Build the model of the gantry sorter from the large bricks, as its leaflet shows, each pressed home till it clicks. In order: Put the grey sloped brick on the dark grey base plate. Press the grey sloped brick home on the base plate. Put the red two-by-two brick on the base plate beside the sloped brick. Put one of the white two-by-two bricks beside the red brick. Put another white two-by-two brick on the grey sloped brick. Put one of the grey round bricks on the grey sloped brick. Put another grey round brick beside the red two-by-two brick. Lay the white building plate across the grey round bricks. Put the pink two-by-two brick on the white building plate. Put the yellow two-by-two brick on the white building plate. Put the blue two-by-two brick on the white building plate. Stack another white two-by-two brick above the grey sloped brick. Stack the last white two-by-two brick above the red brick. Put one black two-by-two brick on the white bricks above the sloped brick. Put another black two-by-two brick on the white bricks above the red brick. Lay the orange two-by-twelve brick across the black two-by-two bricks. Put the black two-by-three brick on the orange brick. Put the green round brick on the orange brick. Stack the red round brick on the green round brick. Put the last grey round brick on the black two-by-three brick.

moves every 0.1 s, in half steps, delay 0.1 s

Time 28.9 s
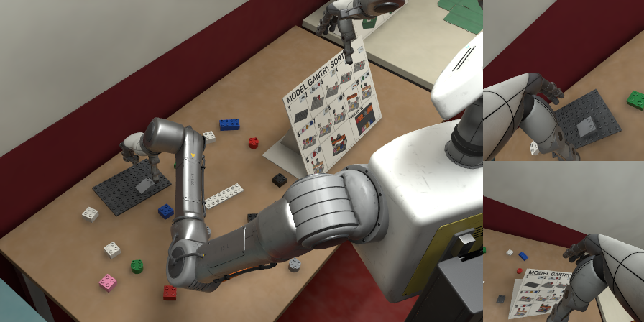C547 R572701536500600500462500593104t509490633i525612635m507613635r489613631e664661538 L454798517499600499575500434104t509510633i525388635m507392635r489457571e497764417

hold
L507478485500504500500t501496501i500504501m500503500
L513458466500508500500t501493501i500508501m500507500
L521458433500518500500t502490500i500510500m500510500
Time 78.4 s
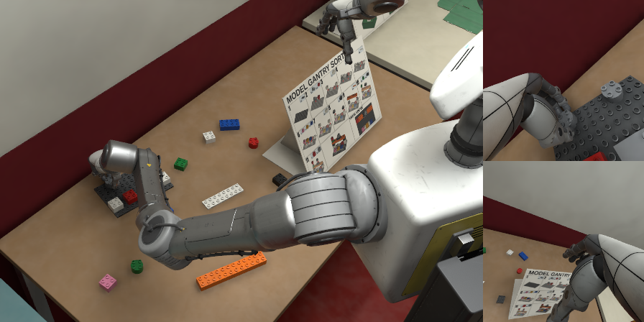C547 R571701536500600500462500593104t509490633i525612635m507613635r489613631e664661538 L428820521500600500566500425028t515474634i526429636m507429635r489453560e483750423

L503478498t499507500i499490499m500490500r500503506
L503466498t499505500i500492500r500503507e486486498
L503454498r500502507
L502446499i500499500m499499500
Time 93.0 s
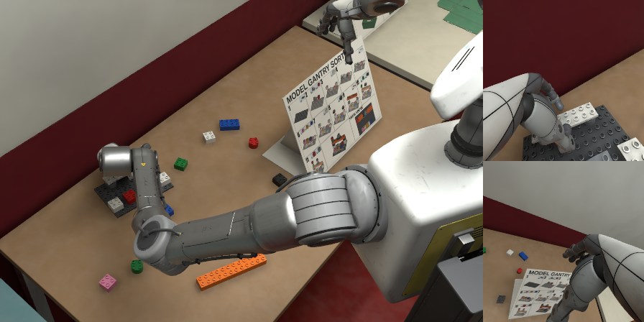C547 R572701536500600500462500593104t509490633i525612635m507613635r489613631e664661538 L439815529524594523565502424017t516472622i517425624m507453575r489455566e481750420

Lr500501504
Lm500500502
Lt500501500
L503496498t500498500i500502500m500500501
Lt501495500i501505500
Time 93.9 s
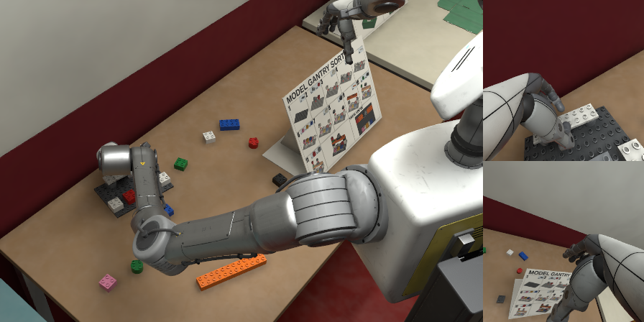C547 R572701536500600500462500593104t509490633i525612635m507613635r489613631e664661538 L438815529524594523565502424005t517465622i518433624m507453580r489457571e480749419

L500498497t501488496i502512494m500500498r500499498
L502502496t500499500i500503500m500500501r500500501
L503508498t500496499i500503499m499500500r500500501
L503510498t501488496i502511495m500500498r500500498
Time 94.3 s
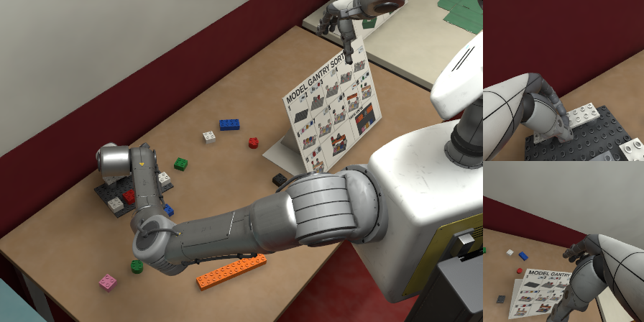C547 R572701536500600500462500593104t509490633i525612635m507613635r489613631e664661538 L438816528524594523565502424000t518459621i519439622m507453580r489457571e481750419

L504510499t500499500i500501500m500500501r499500500
L504510499t500495499i501505499m500500499r500500498
L504512499t499506503i499495503m500500502r500500502
L503516498t499506503
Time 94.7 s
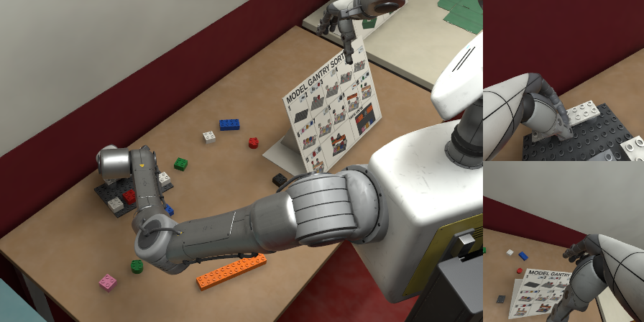C547 R572701536500600500462500593104t509490633i525612635m507613635r489613631e664661538 L438817528524594524565502424000t519455620i520443621m507453579r489457570e481750421

L503520498t499508504
L503522498t498508504i498494503
L505524497t498509504i498494504
L505522497t498509504i498492505
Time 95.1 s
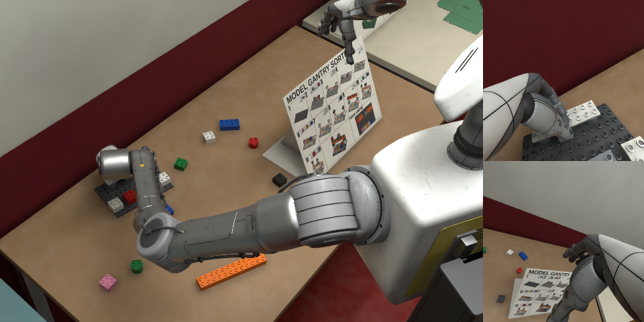C547 R572701536500600500462500593104t509490633i525612635m507613635r489613631e664661539 L438817529524594524565503424000t519457620i520443620m507453580r489456571e482750421

L505520497t498509505i498491506
L505508497t498510505i498490506
L507498495t498510505i498489506
L505490497t498509504i498490505
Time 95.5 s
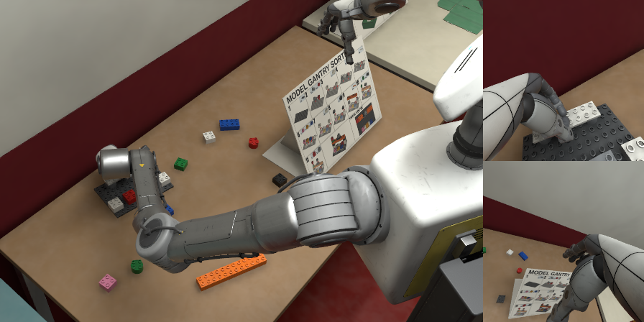C547 R572701536500600500462500593104t509490633i525612635m507613635r489613631e664661539 L438817529524594524565502424000t518462623i519439623m507453580r489456571e481750421

L505484497i498491504
Lt500500499
Lt501495497i500504498
L504494499t501494497i501507497
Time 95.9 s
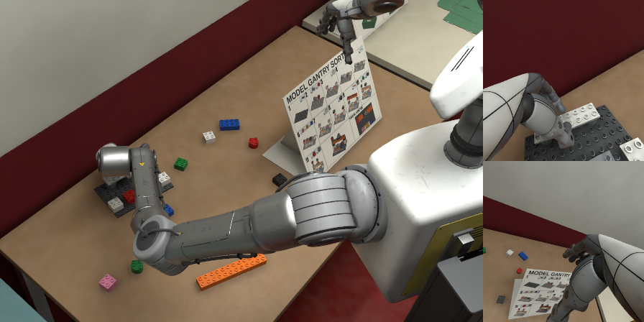C547 R571701536500600500462500593104t509490633i525612635m507613635r489613631e664661538 L438815528524594523565502424007t517465624i518432627m507453580r489456571e481750419

Li501506497
hold
Lt500499500
L503502498t500499500
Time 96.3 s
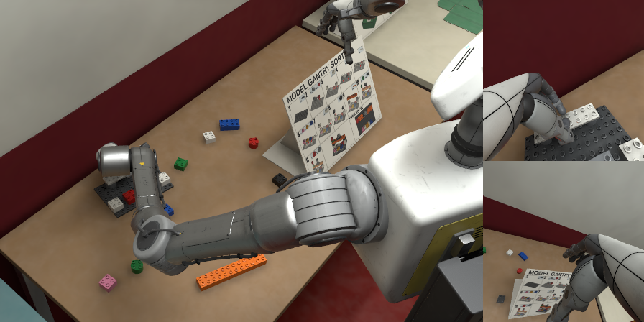C547 R572701536500600500462500593104t509490633i525612635m507613635r489613631e664661538 L438815529524594523565502424000t518461622i519437624m507453580r489456571e481749419

L503510498
L503514498
L503514498
L503520498
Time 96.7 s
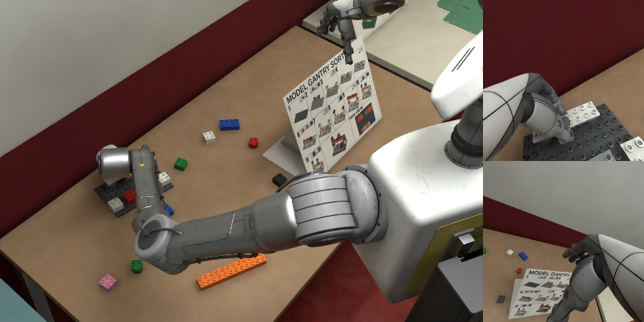C547 R572701536500600500462500593104t509490633i525612635m507613635r489613631e664661538 L438817529524594524565502424000t518460622i519439622m507453580r489456571e481750420

L505528497
L505532497
L505532497t500496499i500502500m500500499r500500499
Lt500492499i501507498m500500497r500500497
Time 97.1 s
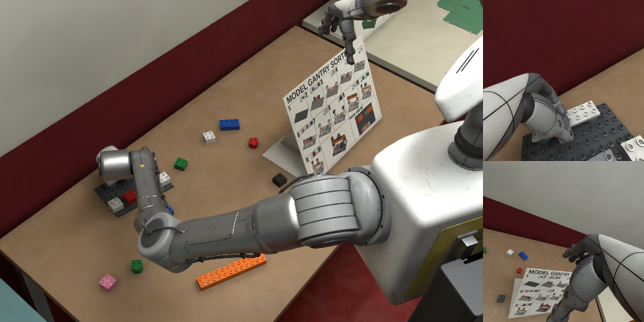C547 R572701536500600500462500593104t509490633i525612635m507613635r489613631e664661539 L438818529524594524565503424000t518459620i519440621m507453580r489456571e482750422

Lt501486496i502512495m500500496
L503518498t501485496i502511494m500500496r500500497
L502500496t500489498i501508496m500500497r500500497
L502486499t500493500i501504498m500500497r500500497
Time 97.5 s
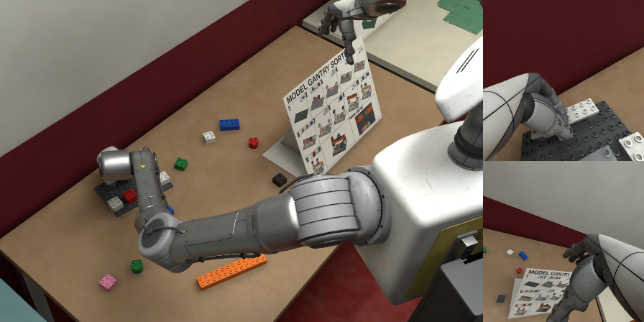C547 R572701536500600500462500593104t509490633i525612635m507613635r489613631e664662539 L438818528524594524565502424000t519455618i520444620m507453575r489456568e482750422

L502476499t499497501i500502500m500500497r500500497
L504476495t499506503i499495503m500500503r500500505
L505484494
hold
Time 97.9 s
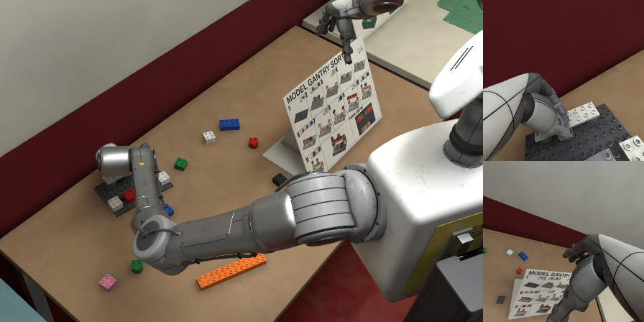C547 R572701536500600500462500593104t509490633i525612635m507613635r489613631e664661538 L438815528524594523565502424000t518458622i519439623m507454576r489457570e481750419

Lm499500502
Lt500501500m499500502
Lm500500502
L504496499m500500502
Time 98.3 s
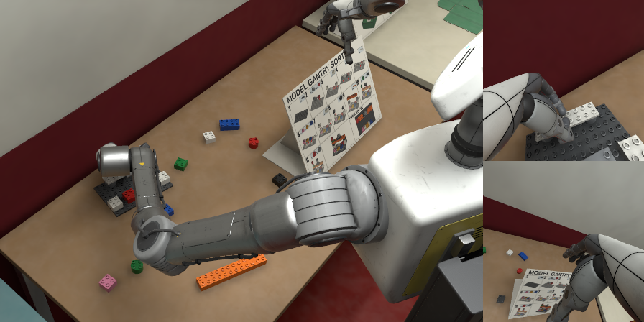C547 R571701536500600500462500593104t509490633i525612635m507613635r489613631e664661538 L438815528524594523565502424000t518460622i519438624m507454578r489456571e481750419

L504488499m500499502
L503480498i500501500
L503466498
L503454498
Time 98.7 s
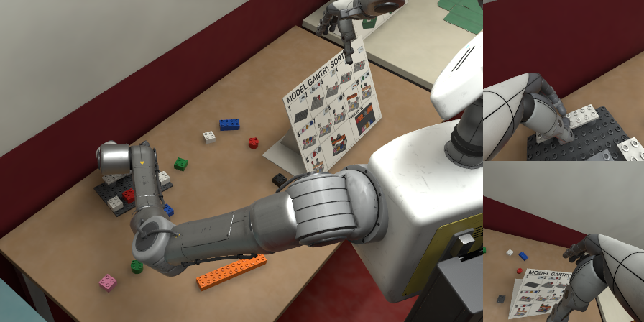C547 R572701536500600500462500593104t509490633i525612635m507613635r489613631e664661538 L438811528524594523565502424000t518460622i519438624m507453580r489456571e480749418

L502446499
L503444498
L503456498
L503472498
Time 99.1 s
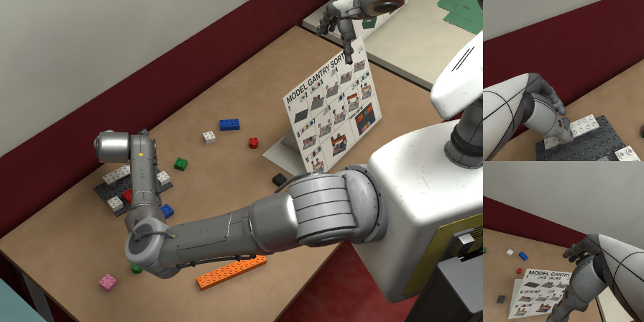C547 R572701536500600500462500593104t509490633i525612635m507613635r489613631e664661538 L438801528524594523565502424000t518460622i519438624m507453580r489456571e477746415

hold
L502494499
hold
hold
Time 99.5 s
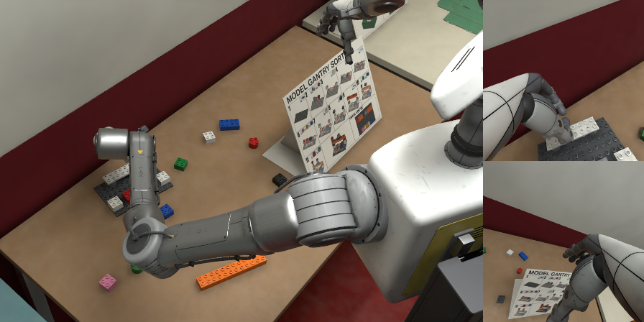C547 R572701536500600500462500593104t509490633i525612635m507613635r489613631e664661538 L438799528524594523565502424000t518460622i519438624m507453580r489456571e476746415

hold
Lt499503503i499495504m500500504
Lt496517510i499479511m499496522
Lt493535512i501462512m498474545
Lt493541507i507459505m499450548
Lt495530500i506474499m501442528
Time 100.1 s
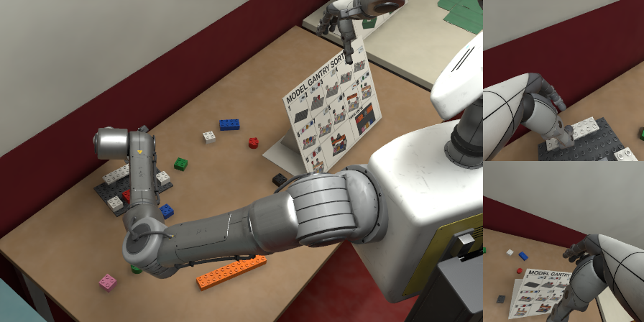C547 R572701536500600500462500593104t509490633i525612635m507613635r489613631e664661538 L438799528524594523565502424048t512486635i519406638m505439619r489456571e476746415

Li505489498m502461508
Lt499507498m501482499
Lm501494499
L503494498t500497500i501500500m500502500
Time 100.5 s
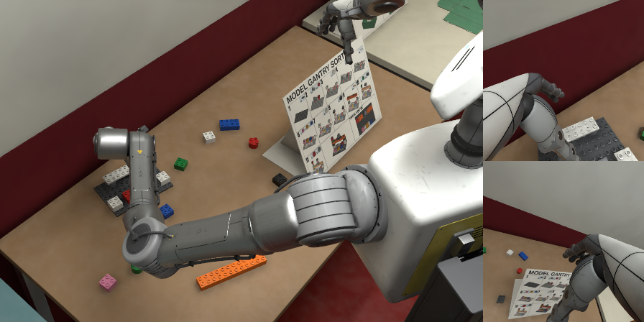C547 R572701536500600500462500593104t509490633i525612635m507613635r489613631e664661538 L438799528524594523565502424104t509509633i525389635m506388635r489456571e476746415

L503478488t501492501i500503500m500507500
L503462470497498502500t502490501i500506500m500510500
L504460440496494505500t502490500i500508499m500510500
L507466414495492506500t502490500m500510500e485492420
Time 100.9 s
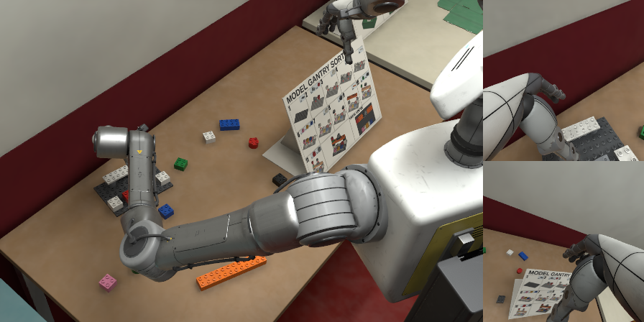C547 R571701536500600500462500593104t509490633i525612635m507613635r489613631e664661538 L438795526523595523566502424091t510502634i525394637m507395635r489456571e475745411

L508476401492492506500t502490500i500505499m500510500
L507484399490492507500t502490500i500507500m500510500
L507492399490492507500t502489500i500510500m500511500
L505496400492492506500t501491500i500510500m500511500
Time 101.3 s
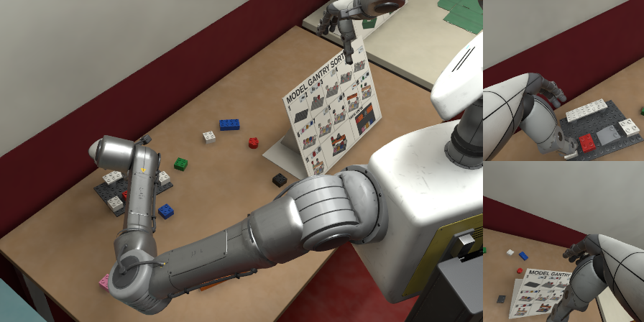C547 R572701536500600500462500593104t509490633i525612635m507613635r489613631e664661538 L439790503515597519571502429063t512487634i525405635m507410635r489456571e473743387

L505500398491492504500t500498500i500510500m500505500
L505500398489492505500t500498500i500505500m500503500
L505502398490492507500t500498500i500505500
L507506399490492507500t500496500i500502500m500503500
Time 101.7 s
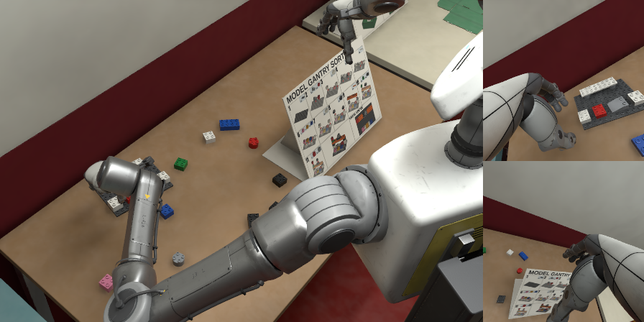C547 R572701536500600500462500593104t509490633i525612635m507613635r489613631e664661538 L439790481509599513575502434048t513481634i525416635m507418635r489456571e475741368

L505510398489490505500t501485497i500507499m500508498r500500498
L505514400489490505500t499500500i500501500m501500500r500500501
L506520402489492505500m500497501r500500501e524482434
L505530403489492505500m500496501e529486437
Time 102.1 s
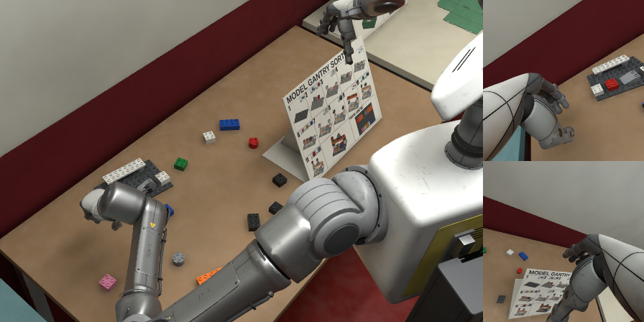C547 R572701536500600500462500593104t509490633i525612635m507613635r489613631e664661539 L440792459504600507580501439038t514475633i525420635m507421635r489456571e481737352

L503544412492492506500e534500448
L505558425493492505500
L506562449494496502500
L505560472496498501500
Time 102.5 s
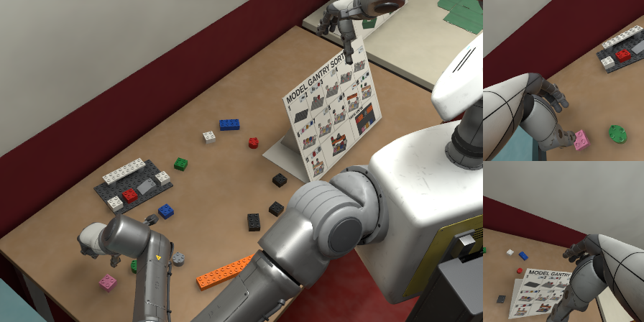C547 R572701536500600500462500593104t509490633i525612635m507613635r489613631e664661538 L440803441501600501583500444045t514480634i525419635m507419635r489456571e489739343

L503544488
L502526496
L502512499
L503502498
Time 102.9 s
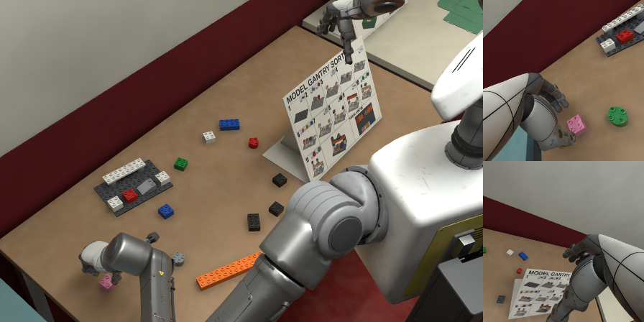C547 R571701536500600500462500593104t509490633i525612635m507613635r489613631e664661539 L440812439500600500583500444045t514480634i525419635m507419635r489456571e492743343

hold
hold
L503520500t500497500i500502500m500502500
L503540500t501494500i500505500m500505500
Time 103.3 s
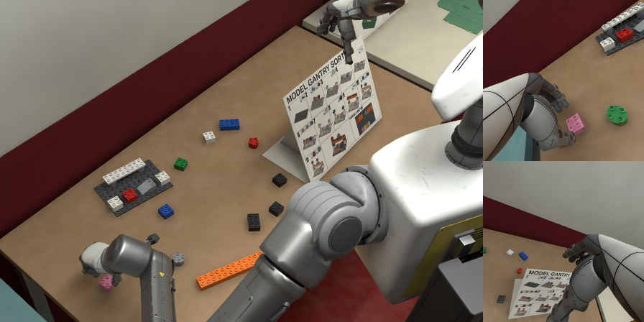C547 R572701536500600500462500593104t509490633i525612635m507613635r489613631e664661539 L440812439500600500583500444045t514480634i525419635m507419635r489456571e492744344

L503540500
L502528499t501495500i500505500m500505500
L503514498t501496500i500505500m500505500
Lt501496500i500505500m500505500
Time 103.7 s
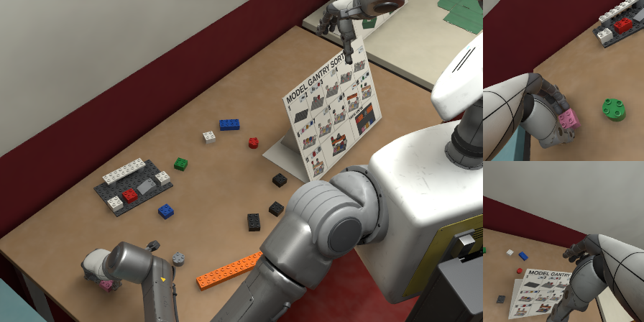C547 R571701536500600500462500593104t509490633i525612635m507613635r489613631e664661539 L440821439500600500583500444032t515473634i525425635m507425635r489456571e495748346

Lt500499500i500505500m500502500
L502498499t501492498i500503499m500503499r500500499
Lt502476493i499510497m499511496r500500497
Lt504461484i498517494m499518492
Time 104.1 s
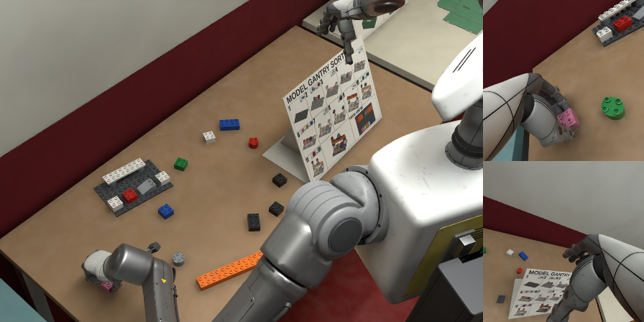C547 R572701536500600500462500593104t509490633i525612635m507613635r489613631e664661539 L440821439500600500583500444028t515472634i526428635m507427635r489456571e495748346

Lt505459482i497520493m499520491r500500497
Lt505459482i497522493m499521491r500500497
Lt505460482i497522492r500500497
Lt505460482r500500497
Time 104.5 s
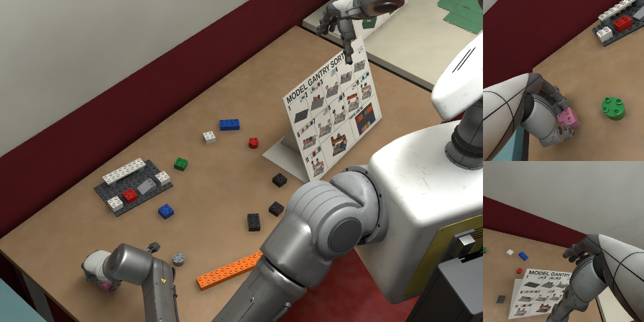C547 R572701536500600500462500593104t509490633i525612635m507613635r489613631e664661539 L440821439500600500583500444025t515469634i525428635m506428635r489456567e495748346

L503494500t505460482r500499497
L502474503500502500500t504460482r500499497
L503450510t504460482r500499497
L506432535501504502500t504460482e463474514
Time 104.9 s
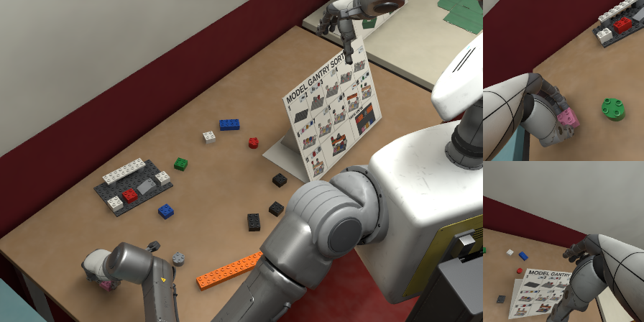C547 R571701536500600500462500593104t509490633i525612635m507613635r489613631e664661539 L440817440500600500583500444025t515470634i524428635m506428635r489455563e493745345

L507426561500506500500t504460482r500499498
L508438583498508501500t504460482
L511454598500508500500t504460482r500499499
L510468603500508500500t504460482
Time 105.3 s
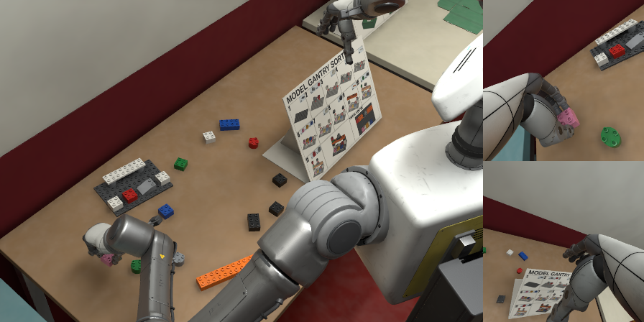C547 R572701536500600500462500593104t509490633i525612635m507613635r489613631e664661539 L441804454499600500580500440025t515470634i524428635m506428635r489454560e484744356

L510478603500510500500t504460482
L511482605500510500500t503460482
L511486605500510500500t503460482e479514598
L510490606503510500500t503460482e483512600
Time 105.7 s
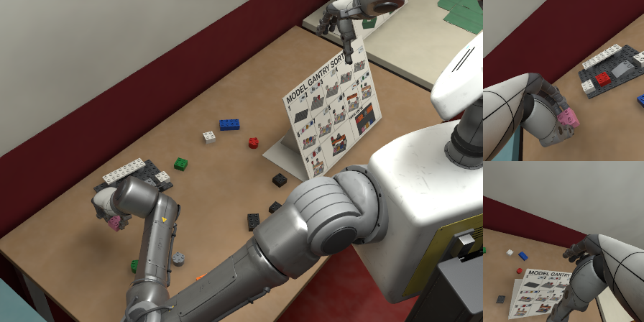C547 R571701536500600500462500593104t509490633i525612635m507613635r489613631e664661539 L443800477500600499576500435025t515470634i524428635m506428635r489454560e478747376

L510492606503510500500t503460482e490512603
L511496605501510502500t503460482e497510603
L512498607501510502500t503460482
L511500608503508500500t503460482
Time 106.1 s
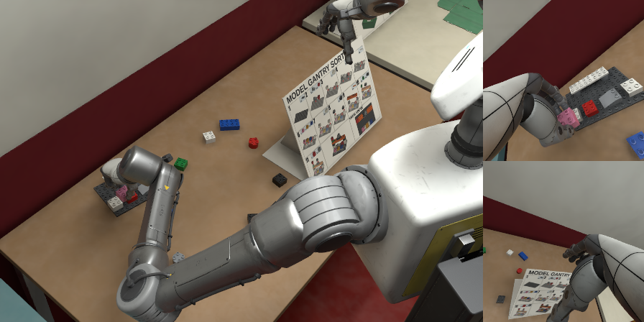C547 R571701536500600500462500593104t509490633i525612635m507613635r489613631e664661539 L444800501500600499571500429025t515470634i524428635m506429635r489454560e477749398

L511502605503508500500t503460482
L511506605501510502500t502460482
L511512601501510502500t502460482
L508520583503508500500t502460482
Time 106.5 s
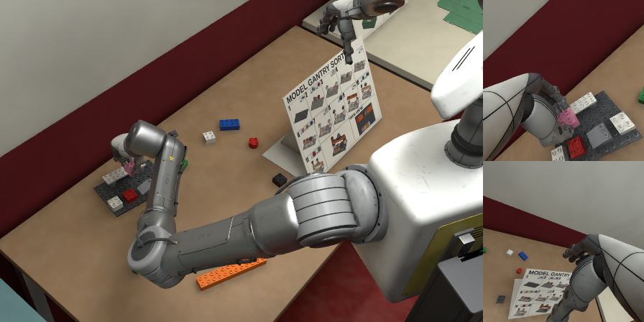C547 R572701536500600500462500593104t509490633i525612635m507613635r489613631e664661538 L446801525500600499565500424025t515470634i524428635m506429635r489454560e480749421

L507526561t502460482
L507526534501502502500t502460482
L504522512t502460482
L503512500t502460482
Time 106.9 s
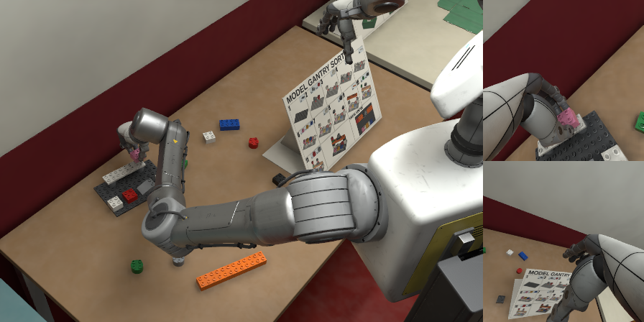C547 R572701536500600500462500593104t509490633i525612635m507613635r489613631e664661538 L447807537500600499563499422025t515470634i524428635m506429635r489454560e485749431

L503502498503500500500t502460482
L502498496t502460482
Lt501460482
Lt501460482
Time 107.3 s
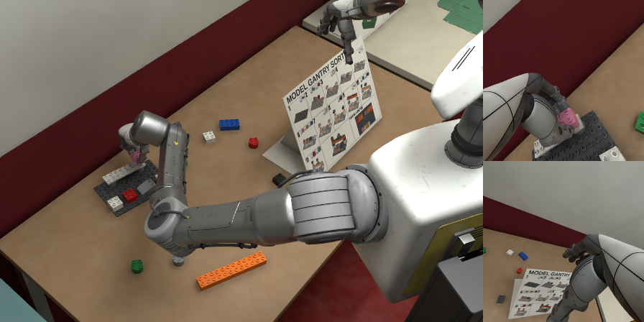C547 R572701536500600500462500593104t509490633i525612635m507613635r489613631e664661538 L447808537500600501563500422025t515470634i524428635m506429635r489454560e485749431

Lt501460482
L502502499t501460482
L500512500500502500500t501460482
L500516500t501460482
L502512499t501460482
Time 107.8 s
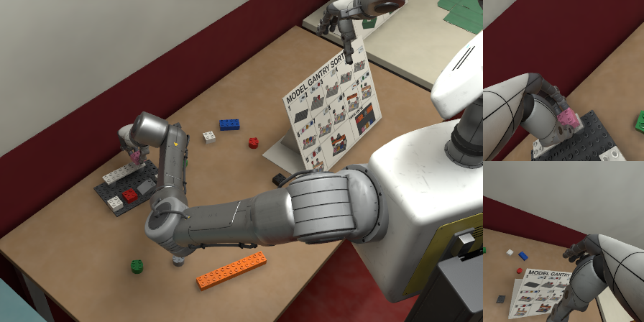C547 R572701536500600500462500593104t509490633i525612635m507613635r489613631e664661538 L447810537500600500562500422025t515470634i524428635m506429635r489454560e486749432

L504506499t501460482
L506502498t500460482
L504500499t500460482
L500500500t500460482
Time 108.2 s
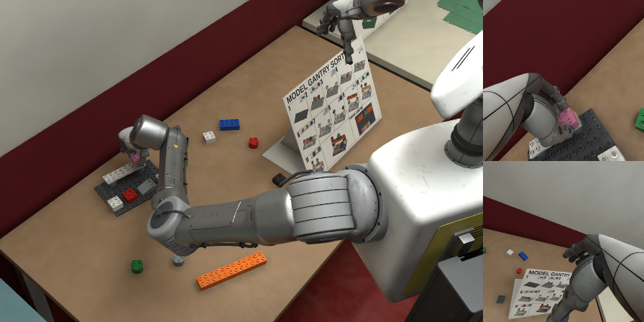C547 R572701536500600500462500593104t509490633i525612635m507613635r489613631e664661538 L447812537500600500562500422025t515470634i524428635m506429635r489454560e486750432

L497498500t500460482
L499498496t500460482
L501500494t500460482
L505500494t500460482
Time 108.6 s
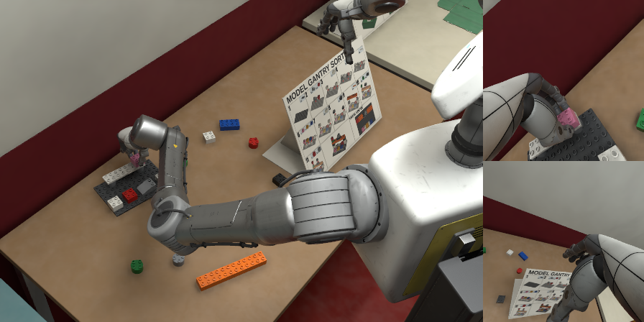C547 R572701536500600500462500593104t509490633i525612635m507613635r489613631e664661538 L446812537500600500562500422025t515470634i524428635m506429635r489454560e486750432

Lt499460482
L503502498t499460482
L503504500t499460482
L503508500t499460482
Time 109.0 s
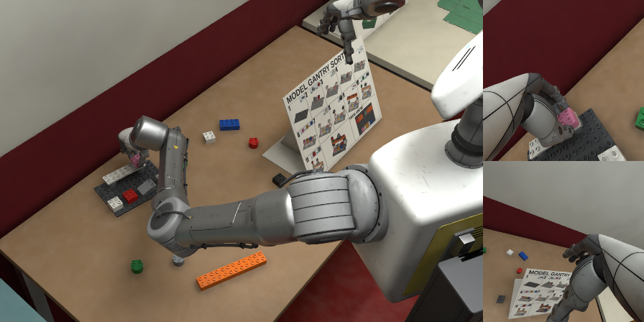C547 R572701536500600500462500593104t509490633i525612635m507613635r489613631e664661538 L447812537500600501562500422025t515470634i524428635m506429635r489454560e486750432

L502514499t499460482
L503518498t499460482
L503518498t499460482
Lt499460482i499521493
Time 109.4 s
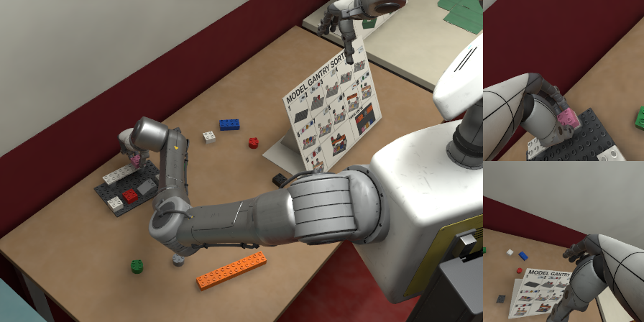C547 R572701536500600500462500593104t509490633i525612635m507613635r489613631e664661539 L447813537500600501562501422025t515470634i524429635m506429635r489454560e487750432

Lt499460482
Lt498460482
Lt498460482i497520493
L503510498t498478493i498510497m500510496
L503502498t500499500i500500501m500501500
L503498498t500501500i501500500m500499500e493494500
L503496498i501500500e494494502
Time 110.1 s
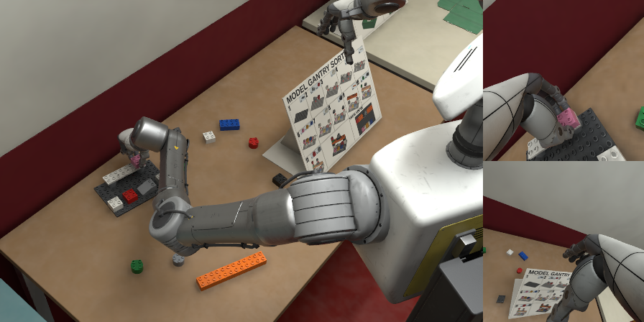C547 R572701536500600500462500593104t509490633i525612635m507613635r489613631e664661538 L447813537500600501562500422028t515472634i526427636m506428635r489454560e486750432

Li500499500m500499500
L503494498t500500499i500499500
L503490498t499504500i500495500m500495500r500500501
L503482498t499508500i500491499m500491500r500502505
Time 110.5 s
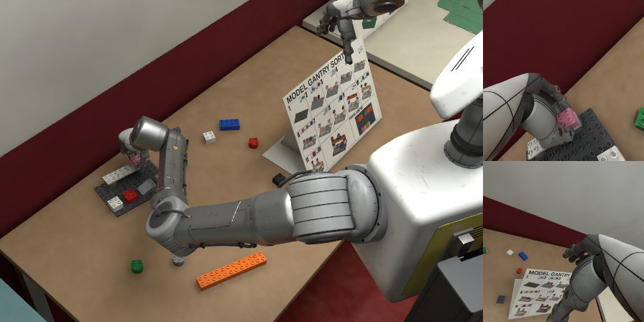C547 R572701536500600500462500593104t509490633i525612635m507613635r489613631e664661538 L447813537500600500562500422031t515473633i526426636m506426635r489454560e486750431

L503470498i499493500m501492500r500501506
L506452498502502499500t499503500i499497500m501497500r500501506
L520434498502504499500r500501506
L543416494500506500500
